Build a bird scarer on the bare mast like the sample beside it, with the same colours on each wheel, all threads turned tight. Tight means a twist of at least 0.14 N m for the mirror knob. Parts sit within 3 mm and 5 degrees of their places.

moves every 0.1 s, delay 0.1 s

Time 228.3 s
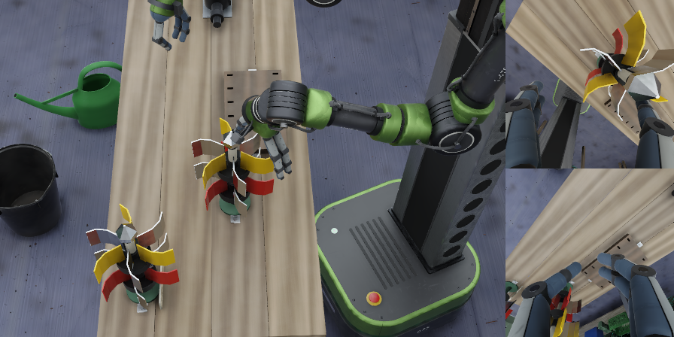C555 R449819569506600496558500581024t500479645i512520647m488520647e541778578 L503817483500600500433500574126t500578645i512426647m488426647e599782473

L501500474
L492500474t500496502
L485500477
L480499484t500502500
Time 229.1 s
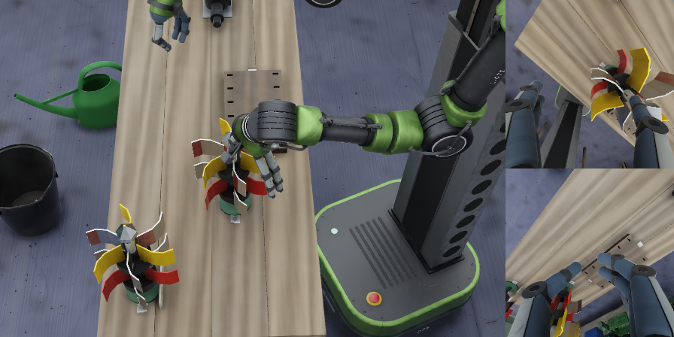C555 R449819569506600496558500581024t500479645i512520647m488520647e541778578 L497817471500600500433500574126t500570648i512426647m488426647e594780470

L486499519t500507497
L493499522t500507497
L499499524t500506497
L507499523
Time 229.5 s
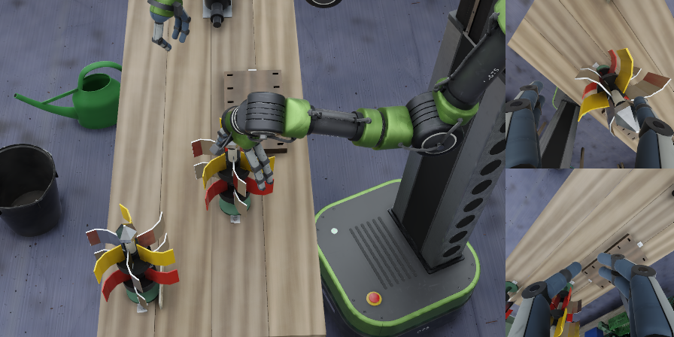C555 R449819569506600496558500581024t500479645i512520647m488520647e541778578 L493817477500600500432500574126t500576645i512426647m488426647e590779471

L514499521
L515500515t500499500
L511499508t500497501
Lt500497502
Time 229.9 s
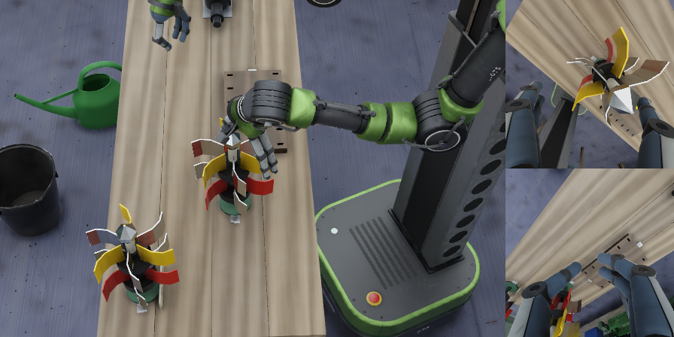C555 R449819569506600496558500581024t500479645i512520647m488520647e542778578 L496817484500600500433500574126t500578644i512426647m488426647e592780473

Lt500497502
hold
hold
L502500500t500498501
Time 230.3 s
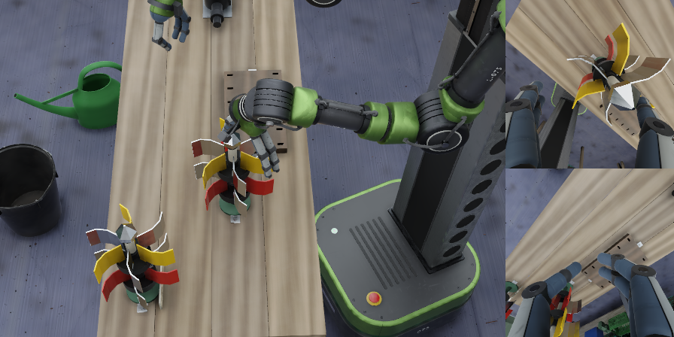C555 R449819569506600496558500581024t500479645i512520647m488520647e541778578 L497817484500600500433500574126t500576645i512426647m488426647e593780473

L504500500t500498501
L507500500t500497501
L509500500
L510500500
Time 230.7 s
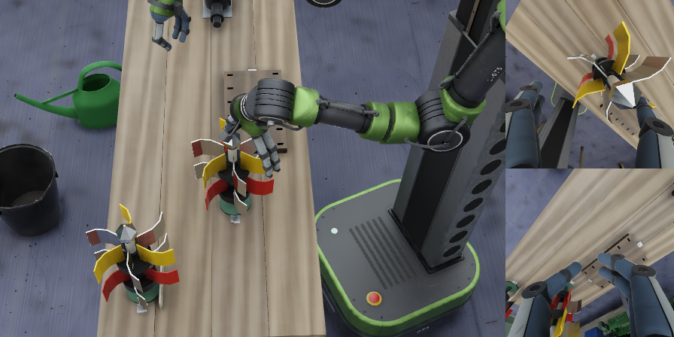C555 R449819569506600496558500581024t500479645i512520647m488520647e541778578 L497817484500600500433500574126t500576645i512426647m488426647e594780473

L510500500
L510500499t500496502
L509500498
L509500497
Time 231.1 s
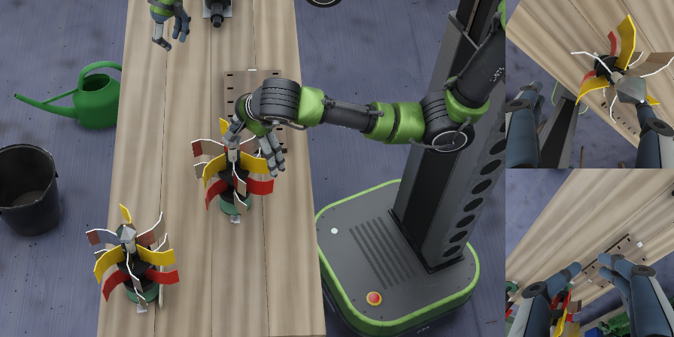C555 R449819569506600496558500581024t500479645i512520647m488520647e541778578 L500817484500600500433500574126t500576645i512426647m488426647e596781473

L509500496
L509500495
L508499494t500496502
L507499494t500496501
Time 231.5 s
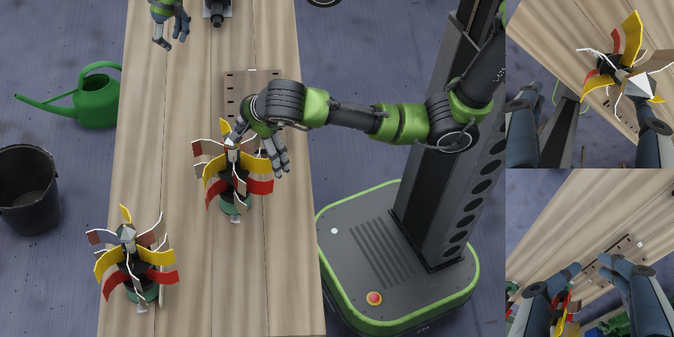C555 R449819569506600496558500581024t500479645i512520647m488520647e541778578 L502817484500600500433500574126t500576645i512426647m488426647e598782473

L507499493t500496501
L506500492
L506500492
L505499492
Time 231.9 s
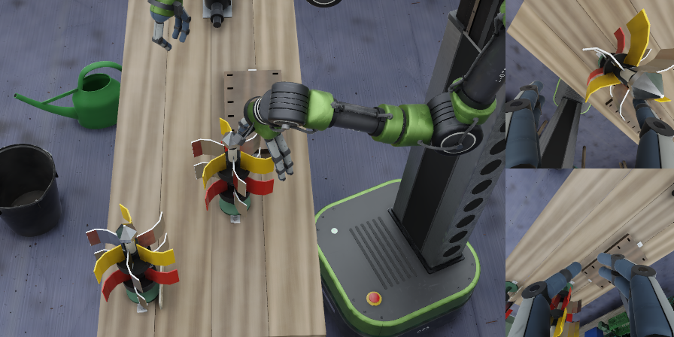C555 R449819569506600496558500581024t500479645i512520647m488520647e541778578 L504817482500600500433500574126t500574646i512426647m488426647e600782473

L504499491
L503499491t500499501
L502499491t500499500
L501499491t500501500
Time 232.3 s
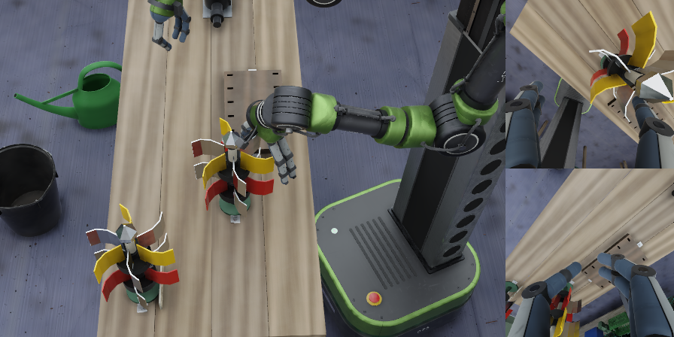C555 R449819569506600496558500581024t500479645i512520647m488520647e541778578 L506817480500600500433500574126t500573646i512426647m488426647e601782473

L500499491
L499499490
L498499490t500502499
L497499490
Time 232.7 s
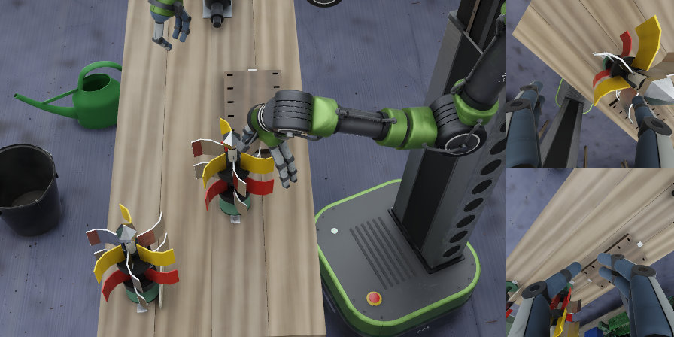C555 R449818569506600496558500581024t500479645i512520647m488520647e541778578 L506817477500600500434500575126t500572647i512426647m488426647e601782472

L496499491t500504499
L495499492t500504498
L495499493t500505498
L495499494t500506497
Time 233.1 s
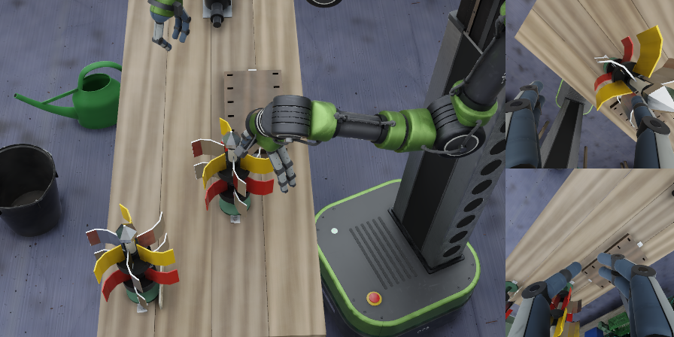C555 R449818569506600496558500581024t500479645i512520647m488520647e541778578 L505817474500600500433500575126t500572647i512426647m488426647e600782472

L494499495
L494499495t500506497
L493499496t500506497
L493498496t500507497
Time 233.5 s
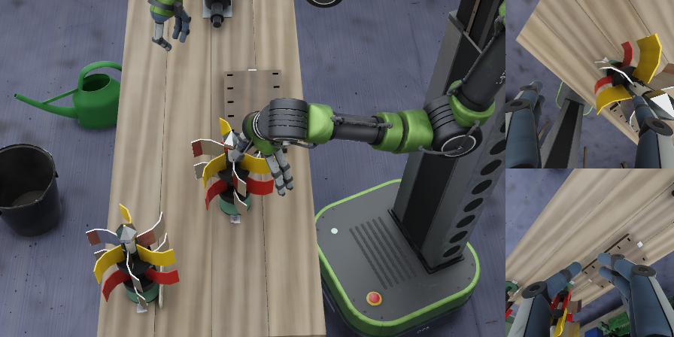C555 R449818569506600496558500581024t500479645i512520647m488520647e541778578 L503817472500600500433500574126t500573646i512426647m488426647e599782471

L492498497t500507497
L491498498
L491499499t500508497
L491499501
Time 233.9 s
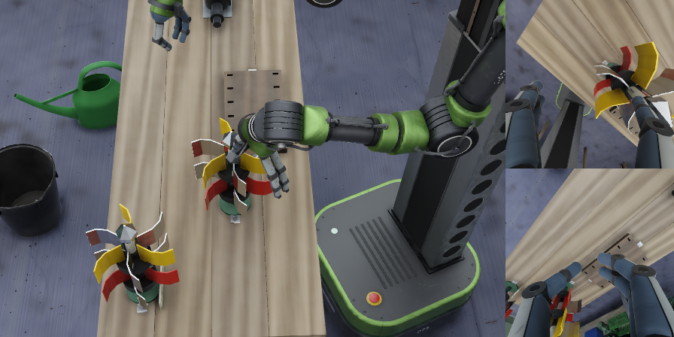C555 R449818569506600496558500581024t500479645i512520647m488520647e541778578 L501817471500600500433501574126t500573646i512426647m488426647e597781471

L491498502t500509496
L491498503
L491498504t500510495
L491499504
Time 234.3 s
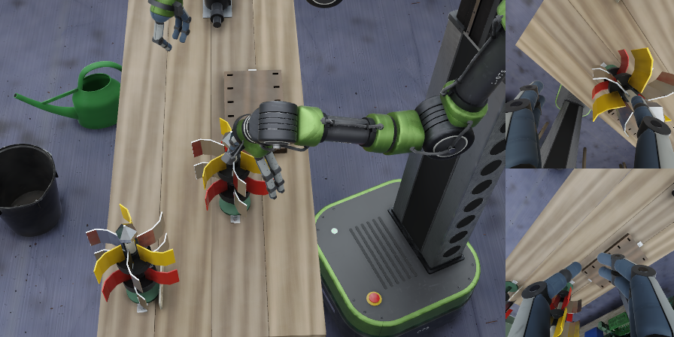C555 R449818568506600496558500581024t500479645i512520647m488520647e541778578 L499817471500600500433501574126t500572647i512426647m488426647e594781470

L492499505t500512494
L492498506t500513494
L492498508t500512494
L493499508t500510495
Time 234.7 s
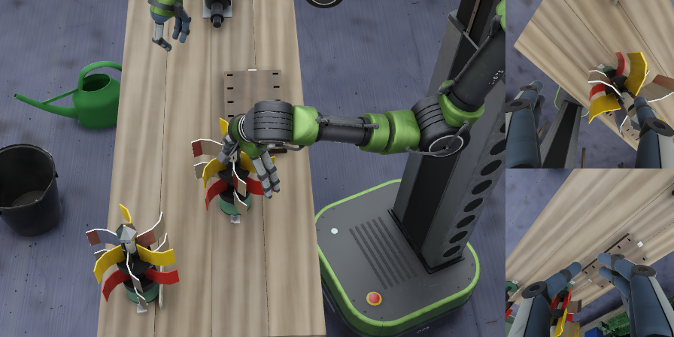C555 R449818568506600496558500581024t500479645i512520647m488520647e541778578 L496817471500600500432500574126t500575645i512426647m488426647e592780470

L495499507t500503498
L497499505t500499500
L497499505t500497502
L498499506t500496503
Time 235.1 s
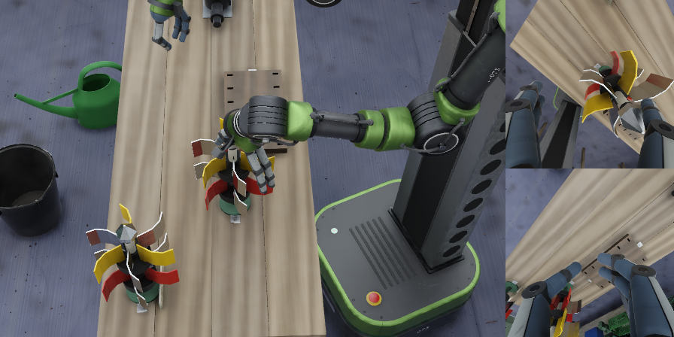C555 R449819569506600496558500581024t500479645i512520647m488520647e542778578 L494817474500600500433500574126t500583641i512426647m488426647e590779471

L498499507t500495503
L498499507t500495503
L499500508t500495502
L500500508t500496501
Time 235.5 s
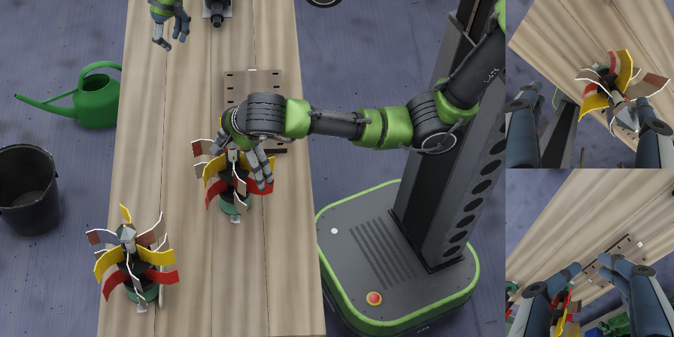C555 R449819569506600496558500581024t500479645i512520647m488520647e541778578 L493817476500600500432500574126t500578645i512426647m488426647e589779471

L502500508
L503499508t500498500
L504499508
L504499507
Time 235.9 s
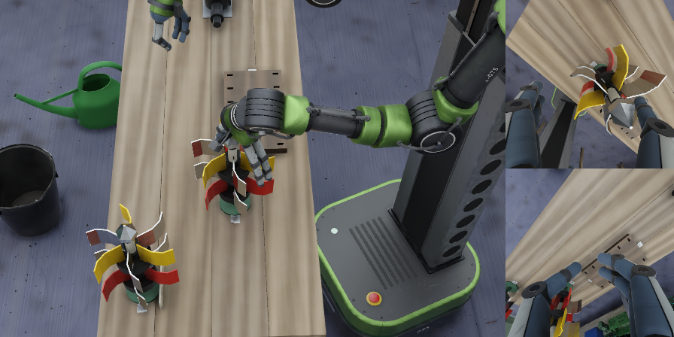C555 R449819569506600496558500581024t500479645i512520647m488520647e542778578 L492817479500600500432500574126t500575645i512426647m488426647e589779472

L504500507
L505500506t500499501
L505500506
L506499505
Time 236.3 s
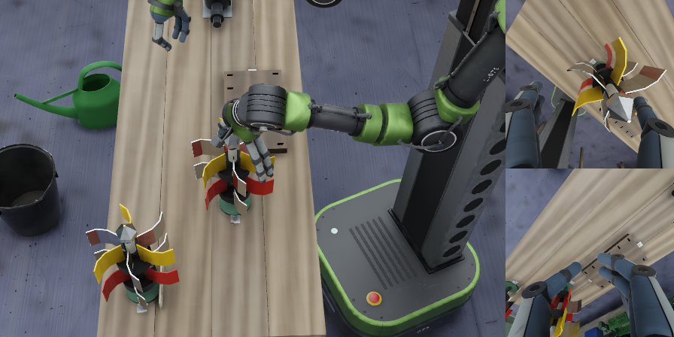C555 R449819569506600496558500581024t500479645i512520647m488520647e542778578 L493817481500600500432500574126t500575645i512426647m488426647e590779472

L507499505
L508499505
L509500505
L510500504
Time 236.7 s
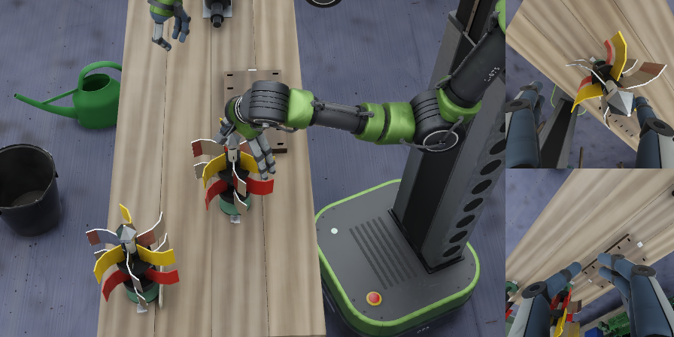C555 R449819569506600496558500581024t500479645i512520647m488520647e541778578 L495817483500600500432500574126t500576645i512426647m488426647e591780473

L510500503
L509500501t500496502
L509500500
L509500500
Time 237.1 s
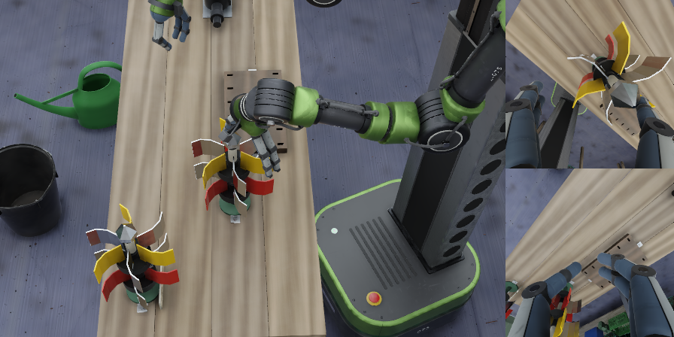C555 R449819569506600496558500581024t500479645i512520647m488520647e542778578 L497817484500600500433500574126t500576645i512426647m488426647e594780473

L509500500
L509499499
L509499498t500496502
L510499497
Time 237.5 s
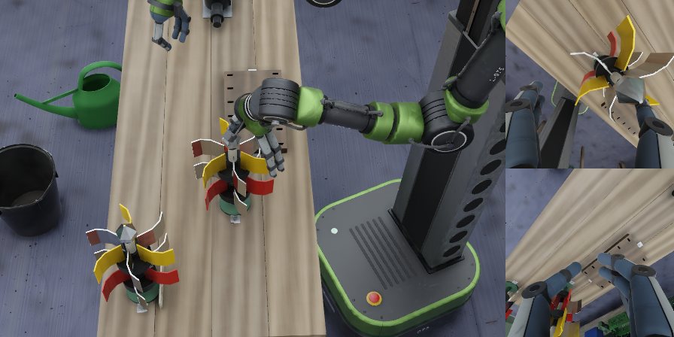C555 R449819569506600496558500581024t500479645i512520647m488520647e541778578 L500817484500600500433500574126t500576645i512426647m488426647e596781473

L510500496t500495502
L510500495
L509500494
L509500493t500492503
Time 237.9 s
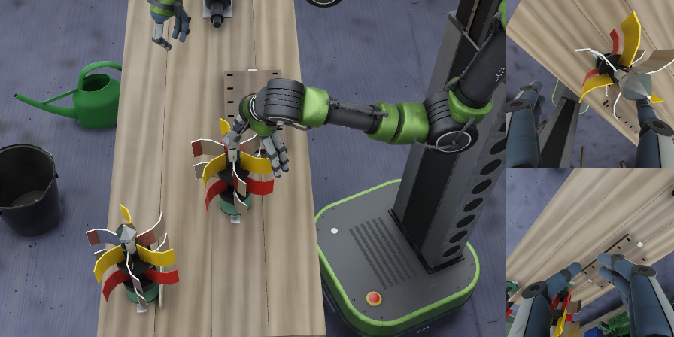C555 R449819569506600496558500581024t500479645i512520647m488520647e541778578 L502817484500600500433500574126t500578644i512426647m488426647e598782473

L508500492
L506500492t500493502
L505500492
L504499492t500498500
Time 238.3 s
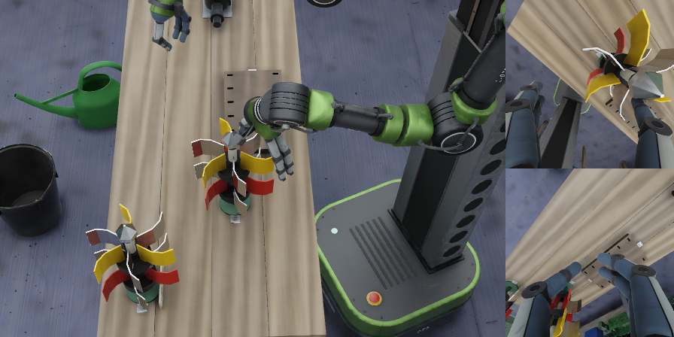C555 R449818569506600496558500581024t500479645i512520647m488520647e541778578 L504817482500600500433500574126t500571647i512426647m488426647e600782473

L504499492t500499500
L503499491t500501500
L503499490
L502499490t500500501
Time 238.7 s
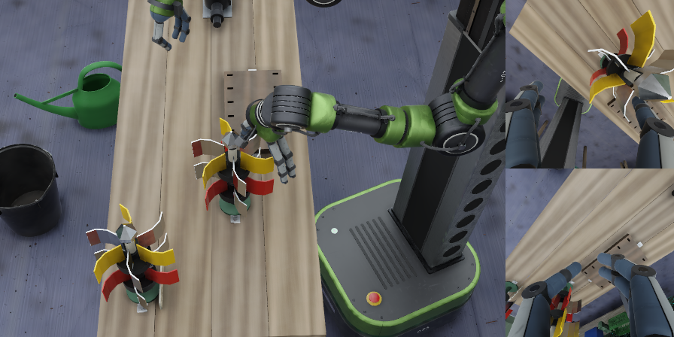C555 R449819569506600496558500581024t500479645i512520647m488520647e541778578 L505817480500600500433500575126t500573646i512426647m488426647e601782473

L501499489t500499501
L499499489
L498499488
L497498488t500495502
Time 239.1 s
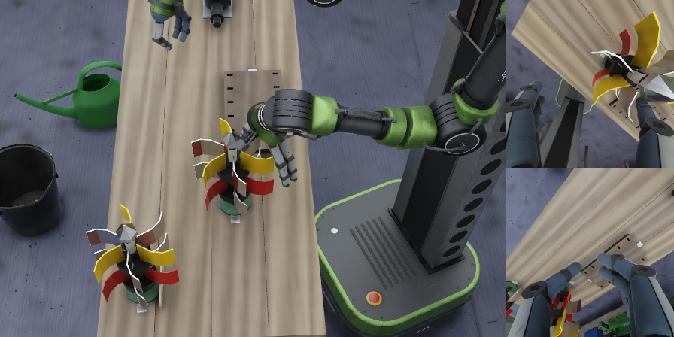C555 R449819569506600496558500581024t500479645i512520647m488520647e541778578 L506817478500600500435500576126t500578645i512426647m488426647e601782472

L501499500500498500500t500494502
hold
Lt500494502
hold
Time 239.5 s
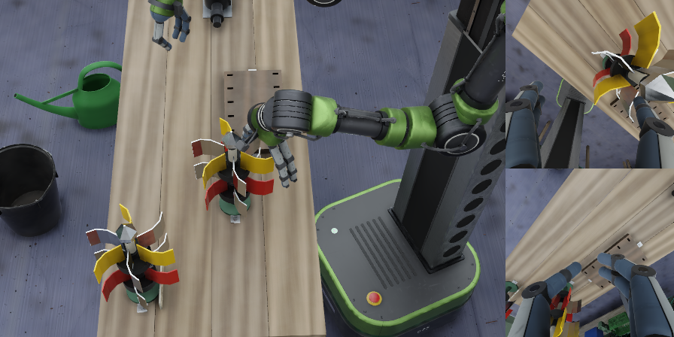C555 R449819569506600496558500581024t500479645i512520647m488520647e541778578 L506817478501600500435500576126t500573646i512426647m488426647e601782472

hold
hold
L508498501500498501500t500501500
L514498502500498501500t500503500
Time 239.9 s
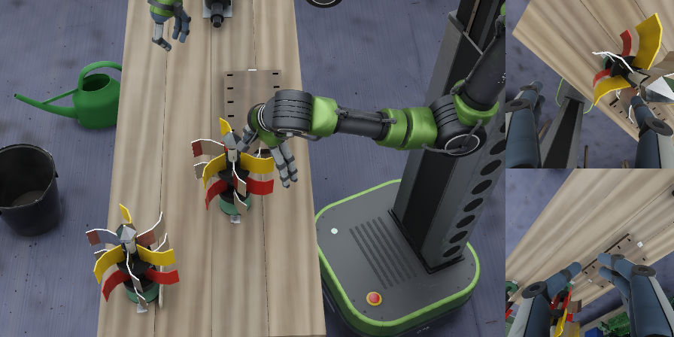C555 R449819569506600496558500581024t500479645i512520647m488520647e541778578 L506817478501600500434500575126t500571647i512426647m488426647e602782472

L514499508500496501500t500503499
L509499516500495500500t500503499
L499499526500491500500
L491500532500488500500
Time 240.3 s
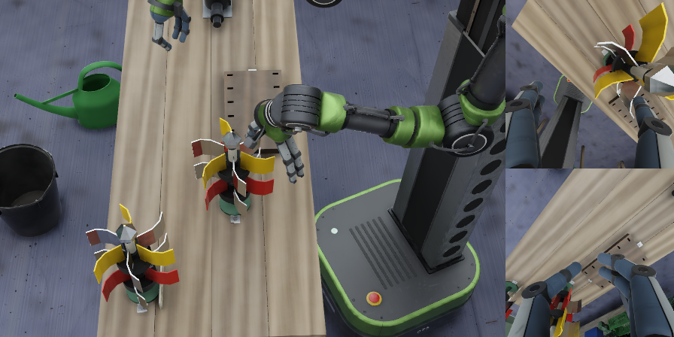C555 R449818569506600496558500581024t500479645i512520647m488520647e541778578 L510817481500600500431500572126t500574646i512426647m488426647e606783473

L478500531500485500500
L468499525500484500500
L458498516500484501500
L455498508500486501500
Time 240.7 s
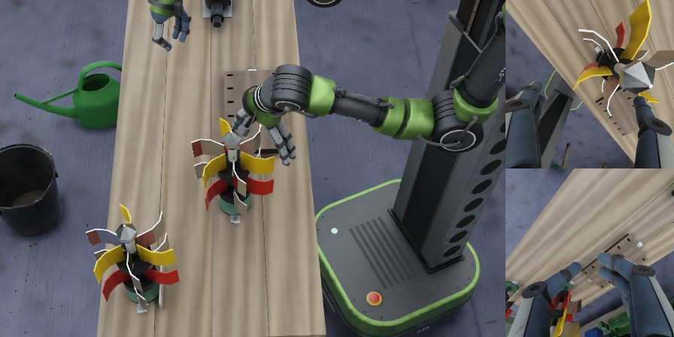C555 R449819569506600496558500581024t500479645i512520647m488520647e541778578 L502817491501600500420501560126t500575646i512426647m488426647e601782475

L459498502500488501500
L467497500500491501500
L480497499
hold
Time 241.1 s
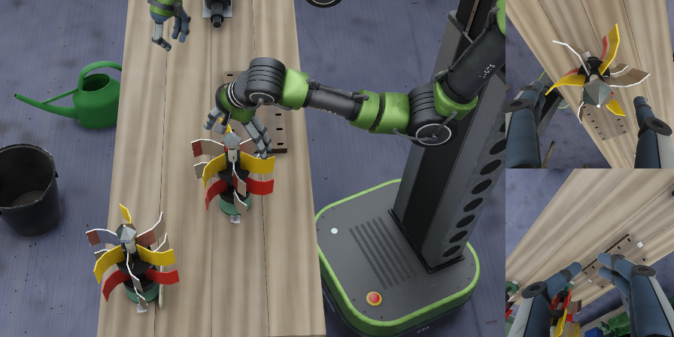C555 R449819569506600496558500581024t500479645i512520647m488520647e541778578 L489817492500600500413500549126t500575646i512426647m488426647e590779476

hold
hold
hold
hold
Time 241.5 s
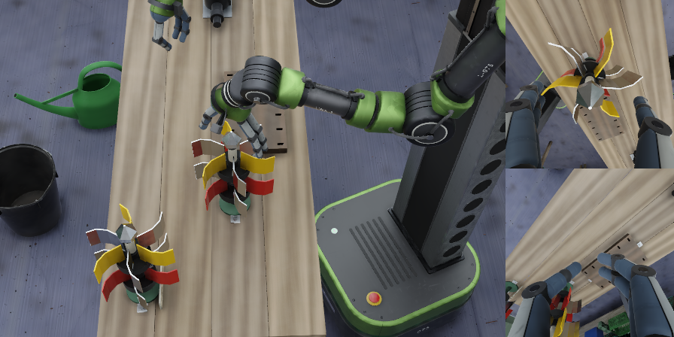C555 R449819569506600496558500581024t500479645i512520647m488520647e542778578 L487816492500600500412500548126t500575646i512426647m488426647e588779477

Lt500499498i500502499m500500498
Lt500491502i500514504m500513504
Lt500470507i500521506m500521506
Lt500469506i500521505m500521505
Lt500469503i500521503m500522503
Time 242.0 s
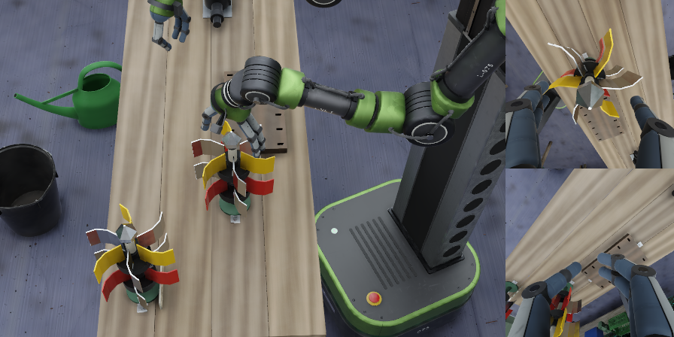C555 R449819569506600496558500581024t500479645i512520647m488520647e541778578 L487817492500600500412500548112t500565648i512436650m488435650e588779477

Lt500469499i500522502m500522502
Lt500470496i500521500m500522500
Lt500474494i500521499m500521499
Lt500477492i500521497m500521497
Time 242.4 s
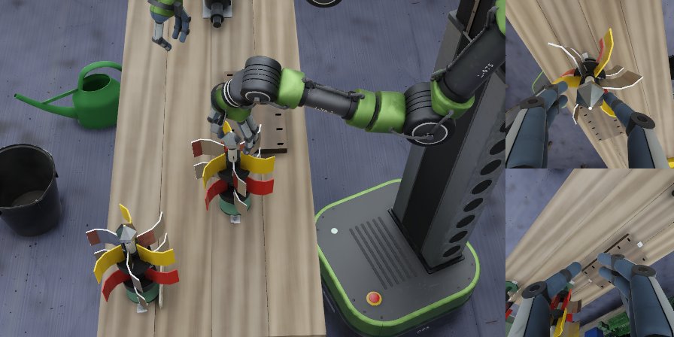C555 R449819569506600496558500581024t500479645i512520647m488520647e541778578 L487817492500600500412500548047t500526651i512462653m488462653e588779477

Lt500472490i500521496m500521496
Lt500472489i500520495m500520495
Li500520495m500520495
hold
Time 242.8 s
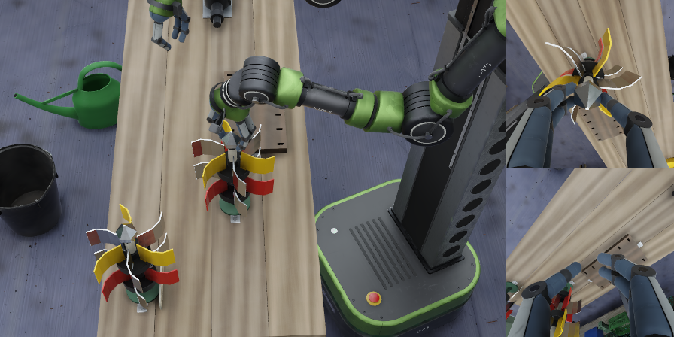C555 R449819569506600496558500581024t500479645i512520647m488520647e542778578 L487817492500600500412500548032t500522649i512473652m488473652e588779477

hold
L503499498500506500500
L503499498500512500500
L504498498500517500500
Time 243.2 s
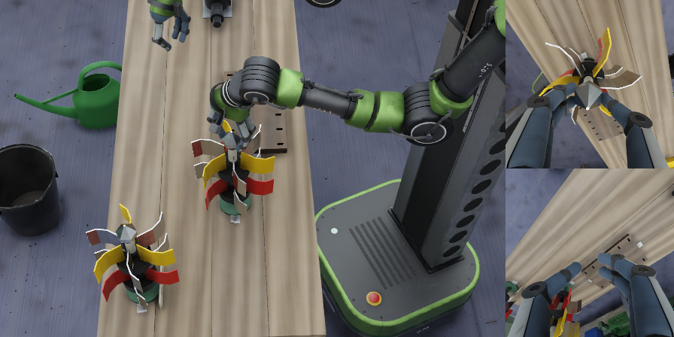C555 R449819569506600496558500581024t500479645i512520647m488520647e542778578 L487817492500600500413500550031t500522649i512473652m488474652e588779477

L503498498500520500500
L503498498500520500500
L503498498500520500500
L502499499500499500500
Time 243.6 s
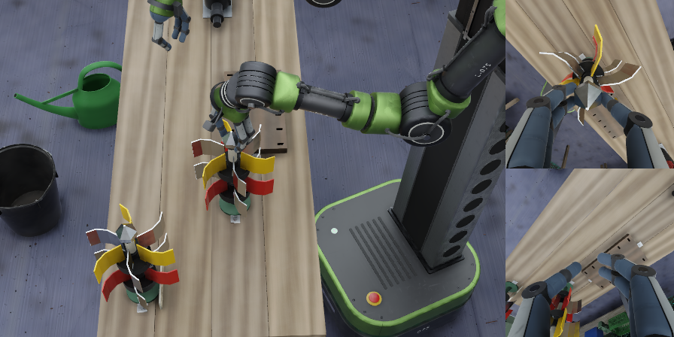C555 R449819569506600496558500581024t500479645i512520647m488520647e542778578 L487817492500600500425500566032t500522649i512472652m488474652e586778476

hold
hold
hold
hold
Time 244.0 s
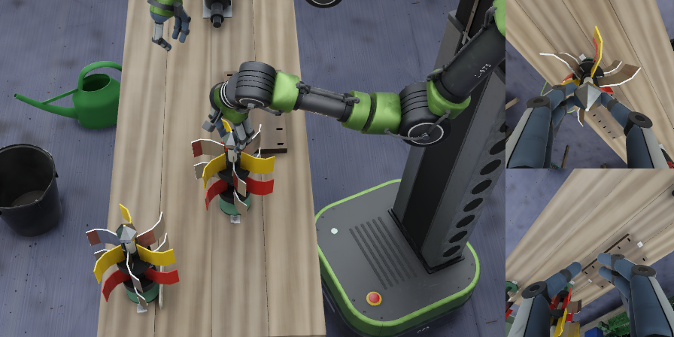C555 R449819569506600496558500581024t500479645i512520647m488520647e542778578 L487817492500600500423500564032t500522649i512472652m488473652e586778476

Lt500488496i500517496m500517496
L503500500t500495499i500507499m500507499
Lt500501500i500499500m500499500
Lt500501500i500498500m500498500
L502498501t500502499i500496499m500496499
L502496500t500503499i500496499m500496499
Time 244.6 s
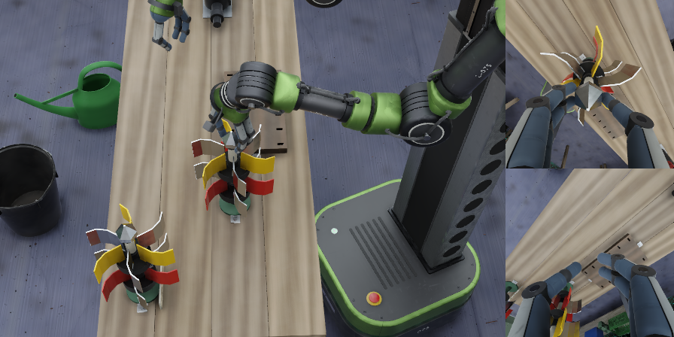C555 R449819569506600496558500581024t500479645i512520647m488520647e542778578 L487817492500600500423500563036t500525650i512471652m488472652e586778476

L501492499t500505497i500497497m500496497
L500488497t500509497i500495496m500494496
L497483492t500514497i500490496m500489496
L494479486t500519498i500484497m500483497
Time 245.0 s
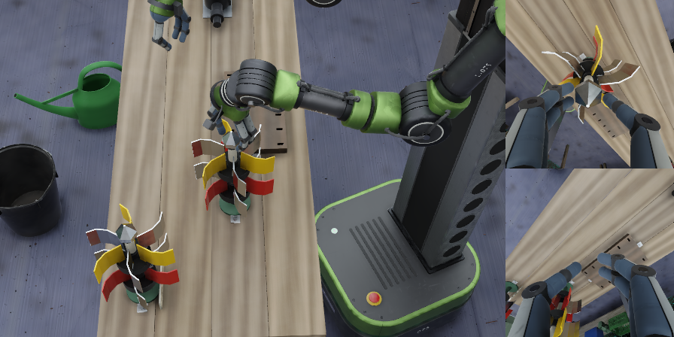C555 R449819569506600496558500581024t500479645i512520647m488520647e541778578 L487815492500600500423500563044t500530647i512468649m488468649e585778476

L489478477t500516499i500486498
L483479470t500510500i500491499
L478482461t500504500
L474485455i500499500
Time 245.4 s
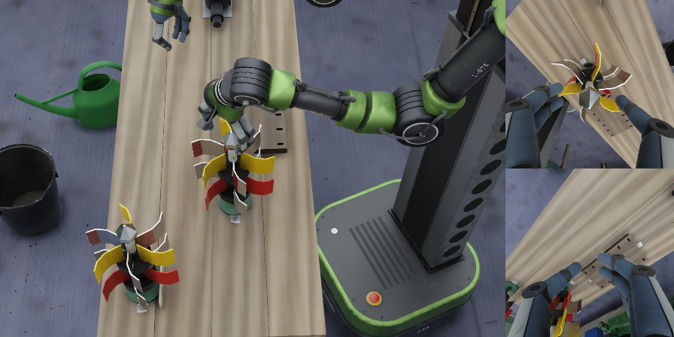C555 R449819569506600496558500581024t500479645i512520647m488520647e541778578 L483809486500600500423500563078t500548645i512453646m488453647e581776474

L472489449
L471492448
L471495449
L473496452
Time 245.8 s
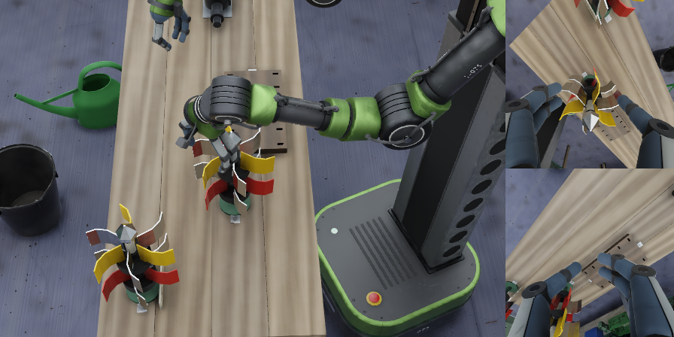C555 R449819569506600496558500581024t500479645i512520647m488520647e542778578 L474805471500600500423500563080t500550646i512452646m488452646e571771469

L478497459
L483497468
L489498478
L493498485
